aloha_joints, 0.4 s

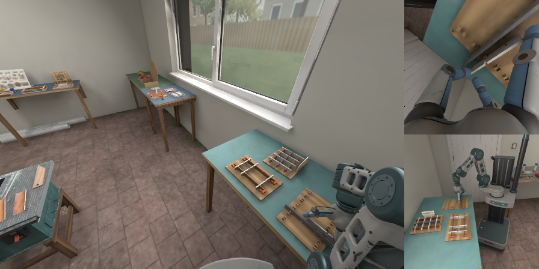R joints 93 -55 9 128 26 49 6, 186 -410 61, -29 -14 -95, 45 -90 0, 11, tips 0 -15 157, 125 0 138, 0 15 158, -124 0 138. Torso joints 542. Base. Camera 28 153 712, 81 -9 -57, -11 -99 0
[1.619, -0.955, 0.157, 2.233, 0.460, 0.848, 0.111, 0.07, 0.000, -0.015, 0.157, 0.125, 0.000, 0.138, 0.000, 0.015, 0.158, -0.124, 0.000, 0.138, 0.542, 0.000, 0.000, 0.000]

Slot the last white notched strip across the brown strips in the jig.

[1.703, -0.906, 0.087, 2.219, 0.339, 0.876, 0.053, 0.07, 0.000, -0.015, 0.157, 0.124, 0.000, 0.138, 0.000, 0.015, 0.158, -0.124, 0.000, 0.138, 0.542, 0.000, 0.000, 0.000]
